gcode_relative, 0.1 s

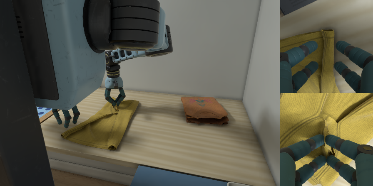R 505 9 51, 0 1 -100, -50 87 0, 0, tips 19 -9 128, 19 6 127, -19 7 128, -19 -8 128. L 261 110 70, 1 0 -100, 39 92 1, 26, tips 19 21 131, 19 -21 131, -19 -21 131, -19 21 131. Base. Camera -325 -361 465, 89 26 -38, 27 -96 -2

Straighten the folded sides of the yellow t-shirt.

T1 G91 G1 X1.2 Y3.6 Z-0.1 A0.0 B0.1 C-0.7 S0.0
